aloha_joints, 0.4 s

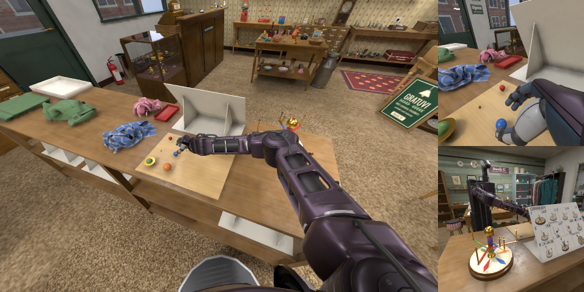R joints 75 17 -104 76 26 -28 126, 615 94 79, 10 70 -71, 99 -14 0, 36, tips 12 15 104, 20 63 106, 5 64 105, -8 34 55, -18 33 50. Torso joints 687. Base. Head -10 47. Camera 130 -15 588, 67 -12 -73, -17 -98 0
[1.311, 0.295, -1.807, 1.319, 0.448, -0.483, 2.203, 0.45, 0.012, 0.015, 0.104, 0.020, 0.063, 0.106, 0.005, 0.064, 0.105, -0.008, 0.034, 0.055, -0.018, 0.033, 0.050, 0.687, 0.000, 0.000, 0.000, -0.174, 0.820]

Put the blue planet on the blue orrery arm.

[1.244, 0.258, -1.791, 1.199, 0.416, -0.419, 2.186, 0.45, 0.013, 0.015, 0.104, 0.020, 0.063, 0.106, 0.005, 0.063, 0.105, -0.008, 0.034, 0.054, -0.018, 0.033, 0.049, 0.687, 0.000, 0.000, 0.000, -0.174, 0.820]
